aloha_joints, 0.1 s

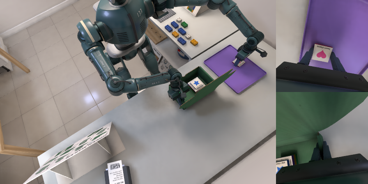R joints 77 5 -95 79 53 -76 80, 537 43 852, 43 0 -90, 0 -100 0, 9. L joints 87 56 -116 52 106 -67 -2, 509 534 817, 0 1 -100, 10 -100 -1, 55. Torso joints 381. Base. Camera 777 -252 1765, -44 12 -89, 51 85 -14
[1.514, 0.982, -2.018, 0.904, 1.857, -1.168, -0.030, 0.50, 1.350, 0.089, -1.657, 1.374, 0.930, -1.332, 1.399, 0.08, 0.381, 0.000, 0.000, 0.000]

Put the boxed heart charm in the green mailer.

[1.510, 0.976, -2.016, 0.892, 1.861, -1.169, -0.035, 0.40, 1.337, 0.087, -1.666, 1.362, 0.925, -1.316, 1.398, 0.04, 0.380, 0.000, 0.000, 0.000]
